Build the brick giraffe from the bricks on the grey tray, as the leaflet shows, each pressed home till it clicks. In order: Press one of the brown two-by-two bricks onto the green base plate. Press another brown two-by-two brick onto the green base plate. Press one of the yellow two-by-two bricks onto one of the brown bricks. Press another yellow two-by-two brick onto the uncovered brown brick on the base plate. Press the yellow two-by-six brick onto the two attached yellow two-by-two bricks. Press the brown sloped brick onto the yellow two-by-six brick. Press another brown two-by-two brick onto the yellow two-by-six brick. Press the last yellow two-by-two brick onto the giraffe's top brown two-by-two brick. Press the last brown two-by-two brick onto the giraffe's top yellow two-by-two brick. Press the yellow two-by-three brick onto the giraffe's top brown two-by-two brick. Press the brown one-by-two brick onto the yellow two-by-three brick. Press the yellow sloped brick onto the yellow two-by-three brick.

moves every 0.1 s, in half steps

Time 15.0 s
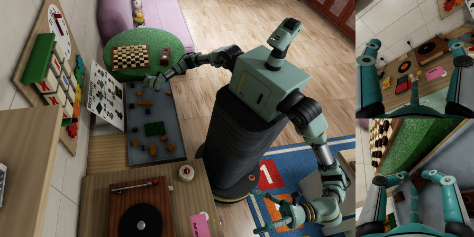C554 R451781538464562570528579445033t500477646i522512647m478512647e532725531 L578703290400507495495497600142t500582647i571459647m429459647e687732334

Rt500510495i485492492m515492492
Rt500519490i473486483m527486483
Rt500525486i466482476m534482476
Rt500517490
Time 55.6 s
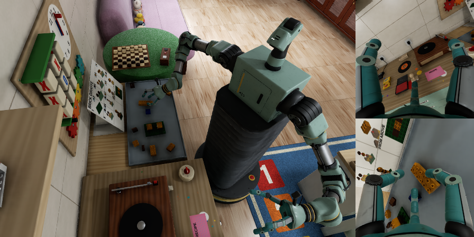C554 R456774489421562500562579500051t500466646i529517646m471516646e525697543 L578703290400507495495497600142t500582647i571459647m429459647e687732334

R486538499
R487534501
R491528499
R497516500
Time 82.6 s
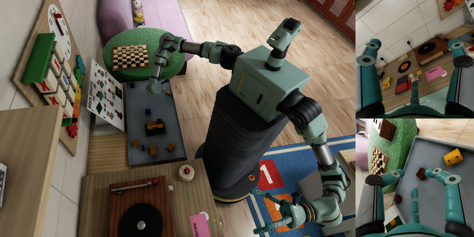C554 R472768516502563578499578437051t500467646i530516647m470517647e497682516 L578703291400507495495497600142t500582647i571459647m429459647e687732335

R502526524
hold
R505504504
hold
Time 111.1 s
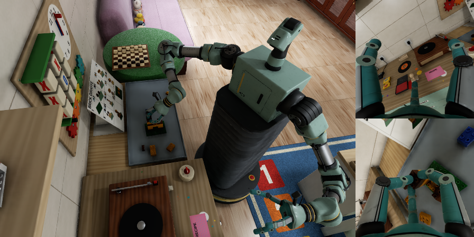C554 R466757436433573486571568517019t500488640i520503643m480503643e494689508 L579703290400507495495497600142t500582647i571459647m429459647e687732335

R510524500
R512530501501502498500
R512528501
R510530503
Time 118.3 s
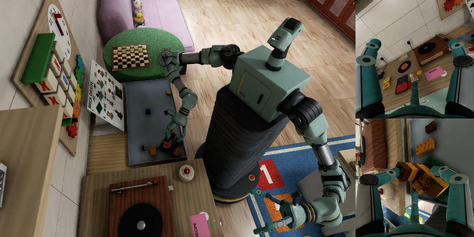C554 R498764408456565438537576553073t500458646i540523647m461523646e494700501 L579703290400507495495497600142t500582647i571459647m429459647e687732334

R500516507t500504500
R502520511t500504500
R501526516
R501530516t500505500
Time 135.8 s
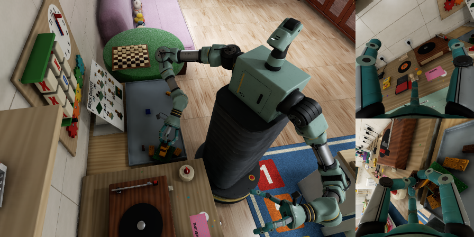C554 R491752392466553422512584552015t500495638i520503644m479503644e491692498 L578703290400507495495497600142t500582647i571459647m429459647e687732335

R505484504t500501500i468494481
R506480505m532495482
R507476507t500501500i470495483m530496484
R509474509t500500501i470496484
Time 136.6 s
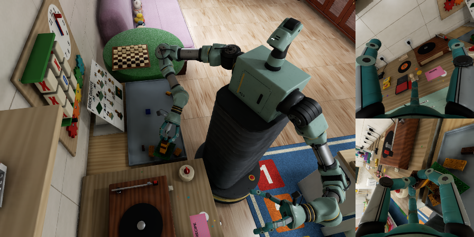C554 R491748394466553422512584552016t500494638i521503644m479504644e491689500 L578703290400507495495497600142t500582647i571459647m429459647e687732335

hold
Rm528497486
Rt500497502
Ri472499486m527498487
R504492501t500496502m527499487
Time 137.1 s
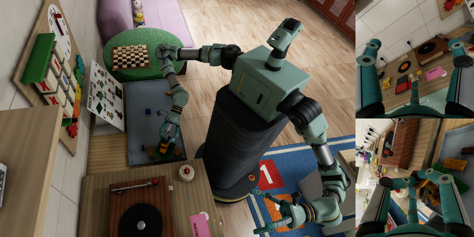C554 R491748394466553422512584552016t500494639i520503644m479504644e491689500 L578703290400507495495497600142t500582647i571459647m429459647e687732335

R502484504
R497476515500504500500
R491474526501510498500t500497502i470497484m529497485
R486478537502518497500i469496482m530497484
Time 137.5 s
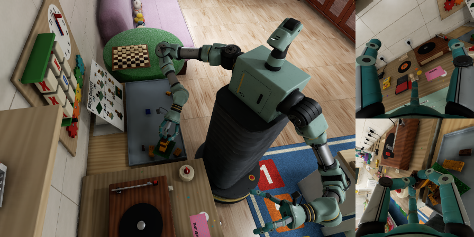C554 R490745396465553423513584552016t500494638i520504644m479504644e491687502 L578703290400507495495497600142t500582647i571459647m429459647e687732335

R481484543504526495500t500498502i468496482m531496483
R477490545504532495500i469497483e506488522
R473496547503538492500t500497502m530497484
R473500547503540492500i470498484m529498485
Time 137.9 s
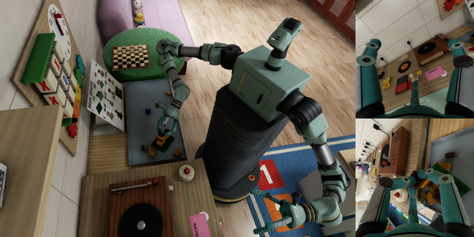C554 R486743403455555430524583550016t500494639i520504644m479504644e493685506 L578703290400507495495497600142t500582647i571459647m429459647e687732335

R473504547503542492500t500496503i471498485m528499486
R473506547503542492500t500495503i471499485
R473508547505544494500
R473510547505544494500t500494503m527499487
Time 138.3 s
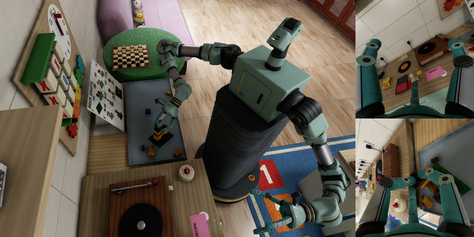C554 R481744411443559442539581545016t500494639i520504644m479504644e493686507 L578703290400507495495497600142t500582647i571459647m429459647e687732335

R474510546503544492500i472499486
R473512547504544491500m527500487
R473514547504544491500i470499484m530498484
R472514549504544491500t500495503i469498483m531497484
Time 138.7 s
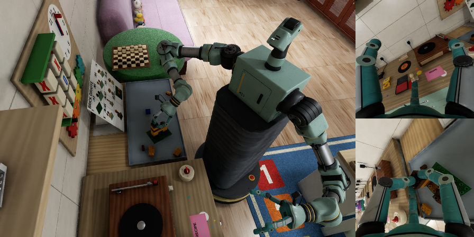C554 R475746419434563458552578535016t500493639i521504644m479505644e493688506 L578703290400507495495497600142t500582647i571459647m429459647e687732335

R474518550505542494500
R473520552505542494500m530498484
R474522553505540494500m529498485
R475524551503536492500m530498484e500496503
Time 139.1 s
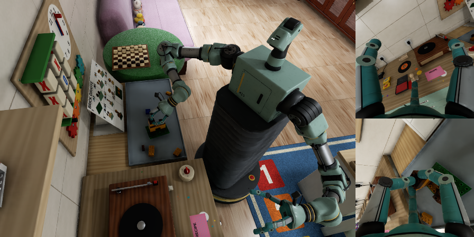C554 R471749427430566473561575525016t500493639i520504644m479505644e493689506 L578703290400507495495497600142t500582647i571459647m429459647e687732335

R478526548502530494500i469499483
R485526538502522497500
R490526527
R498522516
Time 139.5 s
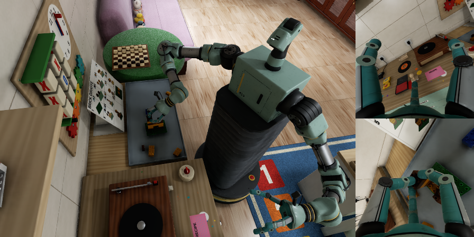C554 R467753435429568484566573516016t500493639i520504644m479505644e494689507 L578703290400507495495497600142t500582647i571459647m429459647e687732335

R501518508
R503514502
R504514501t500494504
R506510499i468499483
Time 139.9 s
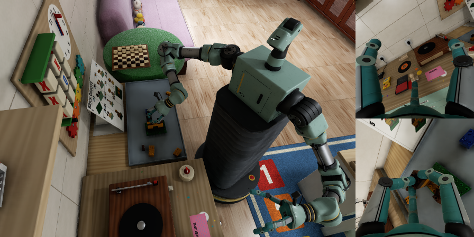C554 R466756436428568486566573515016t500493639i520504644m479505644e494690507 L578703290400507495495497600142t500582647i571459647m429459647e687732335

Rm530499484
Ri469499483m530499485
Rt500493504m529500486
Ri469500484
Rt500492504
Rt500493504i474495486m525500489
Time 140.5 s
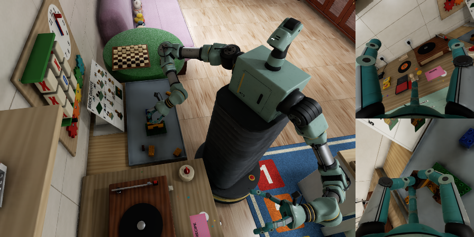C554 R466757436428568486566573515016t500493639i520504644m479505644e494691507 L578703290400507495495497600142t500582647i571459647m429459647e687732335

Rt500497502i488500496m510498497
Rt500499500i500501500m500501500
Rt500498500i501502500m499501500
Rt500497501i502502500m498502500
Rt500495501i503503500m497503500
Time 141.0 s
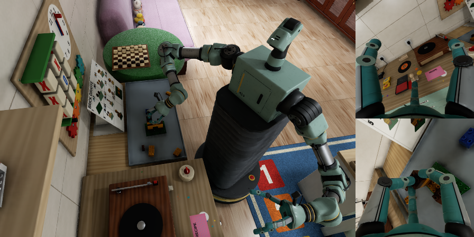C554 R466758436428568486567573516020t500492639i523504644m477505645e494691507 L578703290400507495495497600142t500582647i571459647m429459647e687732335

Rt500480505i509509501m491509501
Rt500473506i509511501m491511501
Rt500478506i505509502m495509502
Rt500490503i501506501m499505501
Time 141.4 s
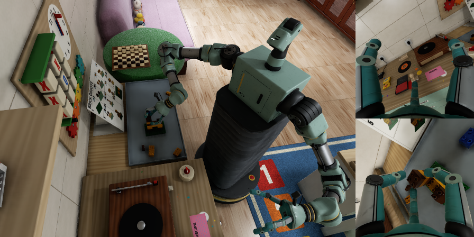C554 R466758436428568486567573516051t500467645i531514646m469515646e494691507 L578703290400507495495497600142t500582647i571459647m429459647e687732335

hold
R504494498
R504488498m500501500
R504482498
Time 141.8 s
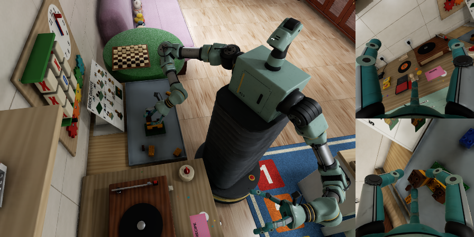C554 R466757436428568486567573516053t500465646i530517646m470517647e494690507 L578703290400507495495497600142t500582647i571459647m429459647e687732335

R506478499
R506476499
R506474499
R504480501
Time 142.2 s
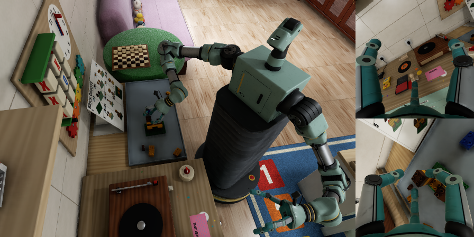C554 R466753436428568486566573516053t500465646i530517646m470517647e494689508 L578703290400507495495497600142t500582647i571459647m429459647e687732335

hold
R506494499
hold
hold
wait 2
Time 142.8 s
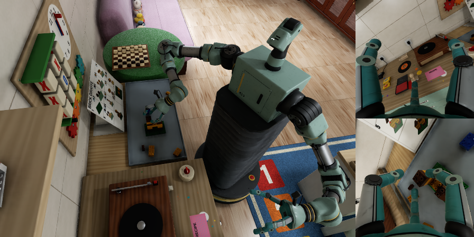C554 R466752436428568486567573516053t500465646i530517646m470517647e494688508 L578703290400507495495497600142t500582647i571459647m429459647e687732335

hold
hold
R507500497
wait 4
R506492499e500490503 L506494499e491490486
R506478499e500476503 L506482499e491476486
R504460501e500458503 L506462499e489458485
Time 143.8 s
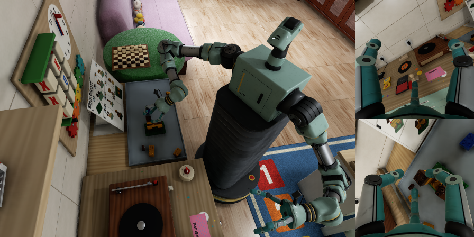C554 R466750436428568486567573516053t500465646i530517646m470517647e494687508 L578702290400507495495497600142t500582647i571459647m429459647e687731335

R506442499e500444503 L506446499e490442483
R506428499e499434504 L506430499e491432479
R506430499e500434503 L506432499e490432480
R506434499e500436503 L504436498e488434482
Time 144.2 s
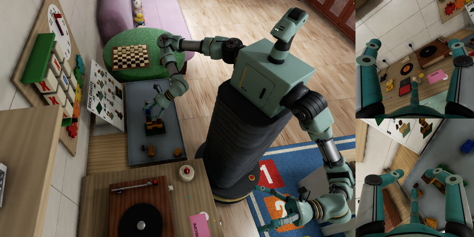C554 R466740436428568486567573516053t500465646i530517646m470517647e494678509 L579691291400507495495497600142t500582647i571459647m429459647e687722334

R506440499e502438501 L504442498e489436485
R504440498e500438500 L504444498e489436485
R506442499e500440500 L506446499e488438486
R506448499e500442500 L506452499e488442489
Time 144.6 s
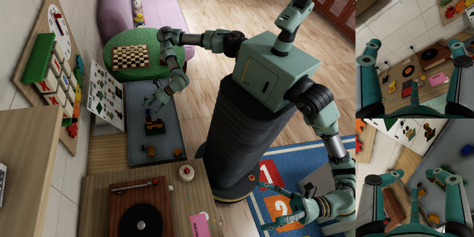C554 R466731436428568486567573516053t500465646i530517646m470517647e494669509 L578682290400507495495497600142t500582647i571459647m429459647e687713334

R507460497e501452498 L506462499e487450491
hold
hold
hold
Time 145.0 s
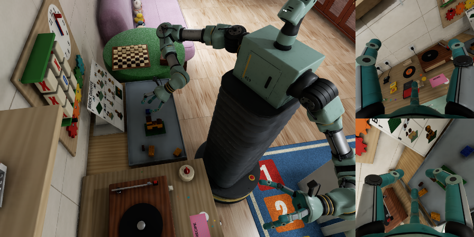C554 R466727436428568486567573516053t500465646i530517646m470517647e494663508 L578678291400507495495497600142t500582647i571459647m429459647e687707335

hold
R506496499
R506496499500500500500
hold
R508496496t500501500m501500500
R519490487500498500500t500509498i488494497m512493496
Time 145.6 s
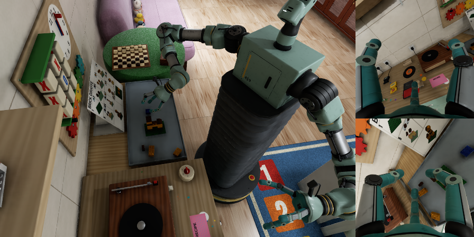C554 R466727436429568486567573516053t500466646i530517646m470517647e494663508 L578678291400507495495497600142t500582647i571459647m429459647e687707335

R536488474500492500500t500503500i497499500m503498500
R560494457499480502500t500510497i486492495m514492495
R580506444499468502500t500498502i503502502m497502502
R591520435499458504500t500497501
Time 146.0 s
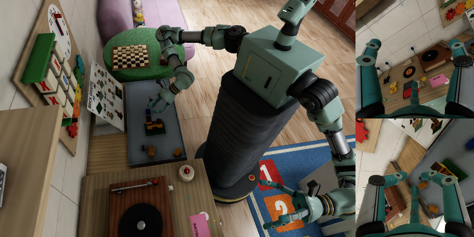C554 R475727429430568477564573523036t500472646i522513645m478513645e493665505 L578678290400507495495497600142t500582647i571459647m429459647e687707335

R595532430496454505500t500495502i507504503
R595546430496450505500
R594556432496448505500e501536468
R592568433496448505500
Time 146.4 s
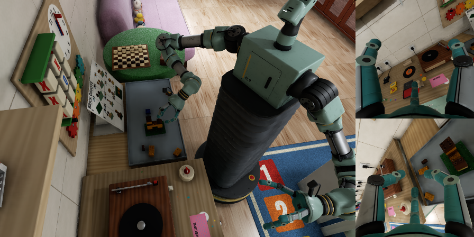C554 R489734418437565458554576537046t500469647i527516647m473515647e493672499 L578678291400507495495497600142t500582647i571459647m429459647e687707335

R592578433495448504500
R590590437495448504500m499500500
R585602440496452502500
R577612445496456502500e510546453
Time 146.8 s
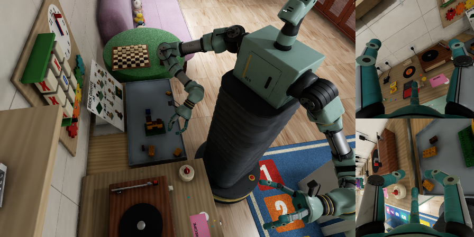C554 R502748407449563441541577548047t500468647i527516647m473515647e494681493 L578678291400507495495497600142t500582647i571459647m429459647e687707335

R568618450496462502500e512548449
R556618459497470500500e515548452
R545610471497478500500e518548458
R531590481
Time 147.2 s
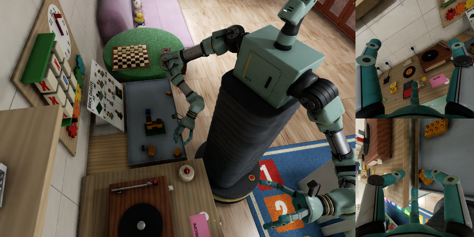C554 R510766401459562433532579553047t500468647i527516647m473516647e497690485 L578678290400507495495497600142t500582647i571459647m429459647e687707335

R521564488
R514538495
hold
hold
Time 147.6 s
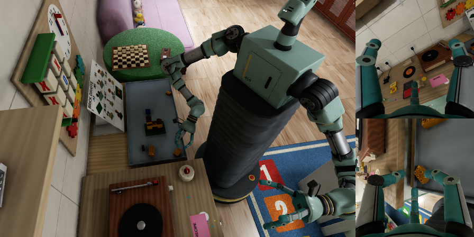C554 R512773400460562432531579553047t500468647i527516647m473516647e500695482 L578678291400507495495497600142t500582647i571459647m429459647e687707335

hold
hold
R500510493
R497522488
R494534484
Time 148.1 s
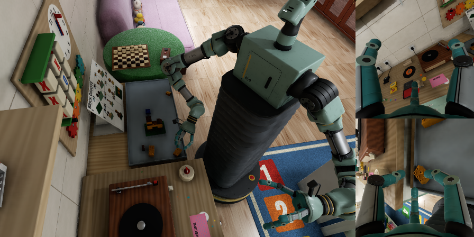C554 R511774399460562432531579553047t500468647i527516647m473516647e500696481 L578678291400507495495497600142t500582647i571459647m429459647e687707335

R492540484
R495536486
R498528489
R500518493
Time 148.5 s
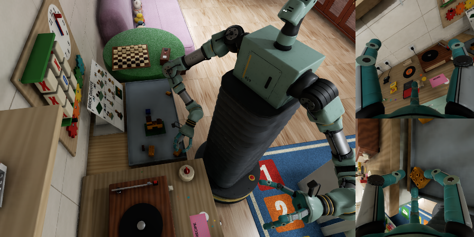C554 R510779397460562432531579553047t500468647i527516647m473516647e501699478 L578678290400507495495497600142t500582647i571459647m429459647e687707335

hold
hold
Rm500502500
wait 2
Rt500508500i492495500m507498501
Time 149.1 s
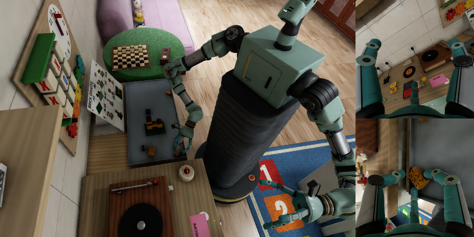C554 R510781397460562432532579553046t500469647i527516647m473514646e502699478 L578678291400507495495497600142t500582647i571459647m429459647e687707335

Rt500503499i496497498m504500499
Rt500513496i483490493m516492494
Rt500523489i472484483m529484483
R503498500t500529485i465481476m536480476
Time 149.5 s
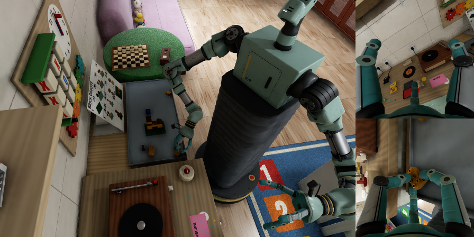C554 R510781397460562432532579553020t500488640i521505644m479505644e502699478 L578678290400507495495497600142t500582647i571459647m429459647e687707335

Rt500520489i466485477m534485477
Rt500508496
Rm534490478
Rt500506497i465490478
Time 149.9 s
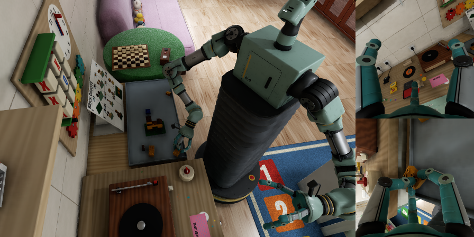C554 R510781397460562432532579553016t500493638i521503643m480503643e502699478 L578678291400507495495497600142t500582647i571459647m429459647e687707335

Rm534491478
R503496500
R503492500
R503486500i465491477
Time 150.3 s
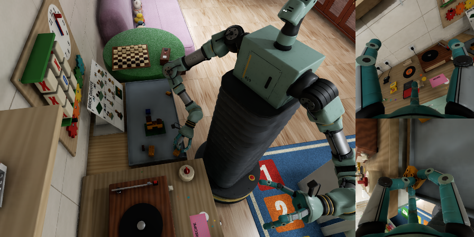C554 R510780397460562432532579553016t500493638i521502644m480503643e502699478 L578678291400507495495497600142t500582647i571459647m429459647e687707335

R503480500
R502464501m534492478
R500444503e476460510
R492422511502506501500e470448521
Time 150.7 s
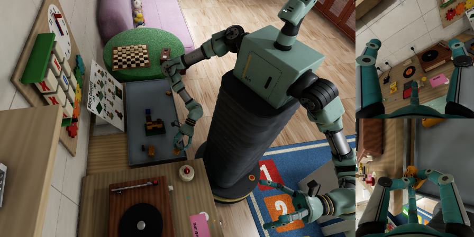C554 R509775397460562432532579553016t500493638i521502644m480503643e500696479 L578678291400507495495497600142t500582647i571459647m429459647e687707335

R476402522502514501500i465492477m535492478e468440534
R460396538500524500500e474440550
R445398552500534500500i464492477e478442561
R436408562500542500500t500506497e486448564
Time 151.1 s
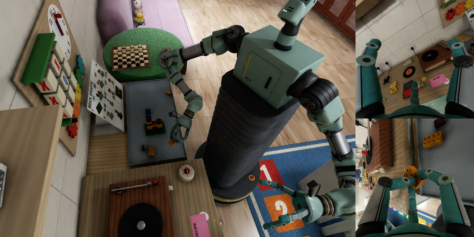C554 R502759403451562438538578549016t500494638i520503644m480503643e496688486 L578678291400507495495497600142t500582647i571459647m429459647e687707335

R429422567500546500500m535493478e493456564
R424436571499548502500e497460559
R421450571499550502500t500505497
R420460573499550502500i464493477
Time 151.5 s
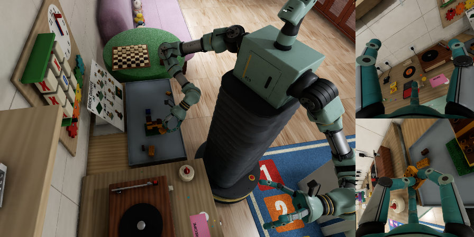C554 R491750413439562451548579539016t500494638i521503644m480503643e496683495 L578678291400507495495497600142t500582647i571459647m429459647e687707335

R420470573502550501500
R419480575502548501500
R420488573502548501500
R425498569500544500500m535493478e501478523
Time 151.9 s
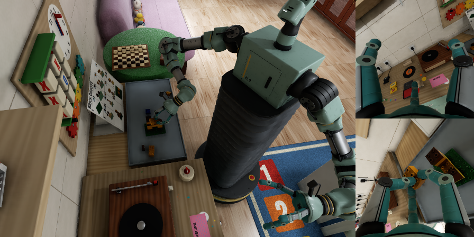C554 R476746427427562471557579523015t500494638i520503644m480503643e497680502 L578678291400507495495497600142t500582647i571459647m429459647e687707335

R433508562500540500500t500504498e499484514
R447516550500530500500e499488509
R463520535
R479518522502510501500
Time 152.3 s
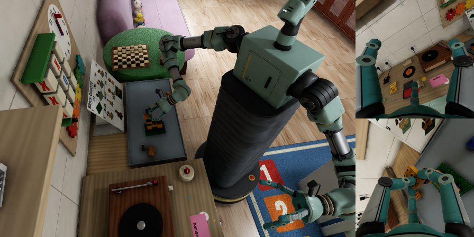C554 R467748435424562482560578514016t500493638i520503644m480503643e497678504 L578678291400507495495497600142t500582647i571459647m429459647e687707335

hold
Rm535494478
Rt500503498
hold
hold
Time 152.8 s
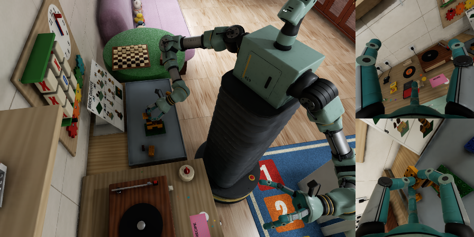C554 R466750436423562484560579514016t500493638i521503644m480503643e497678505 L578678291400507495495497600142t500582647i571459647m429459647e687707335

R503504500499500492500i463493476m536494478
R501506498499502484500
R501506498500502483500m536493477
R502504497499502484500
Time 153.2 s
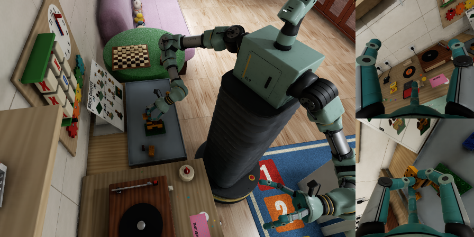C554 R465751436428567484566574513016t500493638i520503644m480503643e497677505 L578678291400507495495497600142t500582647i571459647m429459647e687707335

R504506498500500490500
R504504498i462493475
R504506501t500503499m536494477
R504506501i462494476
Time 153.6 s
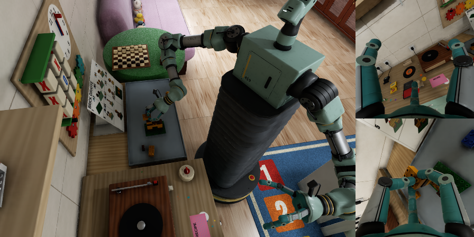C554 R465752436430569484568572513016t500493638i520503644m480503643e496676505 L578678291400507495495497600142t500582647i571459647m429459647e687707335

R504508501i463494476
R506510499
R507514500t500502499i464495478m535495479
R510520500
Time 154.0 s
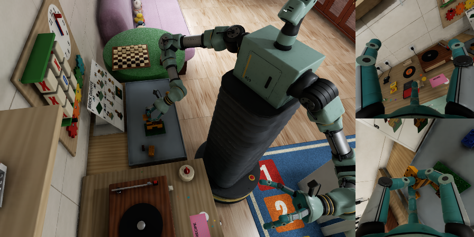C554 R465753436429569483568573513016t500493638i521503643m480503643e496676505 L579678291400507495495497600142t500582647i571459647m429459647e687707335

R512526501t500502499
R512530501i462494475m536494477
R512530501
R512532501t500509495i467491479m532490479
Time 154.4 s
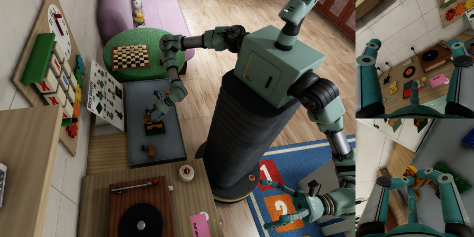C554 R466754436428568483567574512017t500491638i521501643m480502643e497677504 L579678291400507495495497600142t500582647i571459647m429459647e687707335

hold
R510528503
R507514500
R504500501
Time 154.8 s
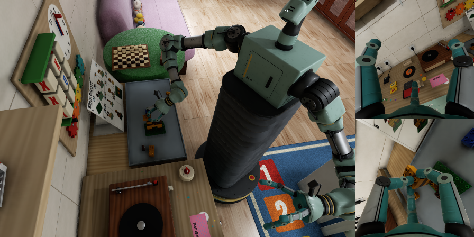C554 R466754436428568483566574512018t500490638i521499643m480500643e497678504 L579678291400507495495497600142t500582647i571459647m429459647e687707334

R503498500
hold
hold
hold
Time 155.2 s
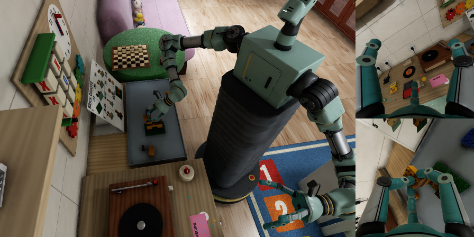C554 R466753436429569484568572513017t500491638i521500643m480501643e497677505 L578678291400507495495497600142t500582647i571459647m429459647e687707335

hold
hold
Rt500495500i466492478
Rt500487499m533491478
Rt500489497m533492479
